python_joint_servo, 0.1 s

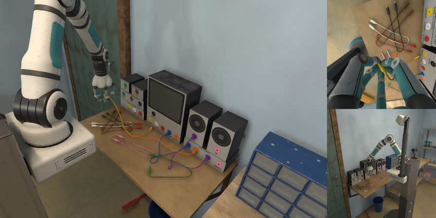R joints -36 25 118 0 38 104, 435 271 237, 0 0 -100, 38 -93 0, 17, tips 0 -21 146, 12 -2 146, 10 11 145, -9 10 144, -11 -2 145. Torso joints 894. Base. Camera -96 -623 853, 63 55 -55, 69 -72 7
arm.servo_j([-0.625, 0.430, 2.053, -0.003, 0.659, 1.813])
arm.gripper.move(0.017)
arm.move_thumb(0.000, -0.021, 0.146)
arm.move_index(0.012, -0.002, 0.146)
arm.move_middle(0.010, 0.011, 0.145)
arm.move_ring(-0.009, 0.010, 0.144)
arm.move_little(-0.011, -0.002, 0.145)
torso.move(0.894)
base.move(0.000, 0.000, 0.000)

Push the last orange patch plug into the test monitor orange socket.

arm.servo_j([-0.655, 0.438, 2.002, 0.007, 0.698, 1.840])
arm.gripper.move(0.002)
arm.move_thumb(0.000, -0.002, 0.135)
arm.move_index(-0.018, 0.001, 0.125)
arm.move_middle(-0.008, -0.007, 0.128)
arm.move_ring(0.009, -0.006, 0.128)
arm.move_little(0.017, 0.000, 0.124)
